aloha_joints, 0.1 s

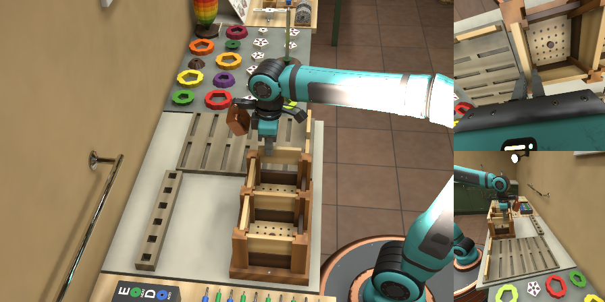R joints 41 -18 116 0 83 -17, 367 -264 968, 0 0 -100, 41 91 0, 11. Camera 723 760 1928, -17 -73 -66, -96 27 -5
[0.712, -0.322, 2.022, 0.001, 1.446, -0.293, 0.10]

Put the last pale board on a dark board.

[0.712, -0.321, 2.058, 0.001, 1.408, -0.293, 0.00]
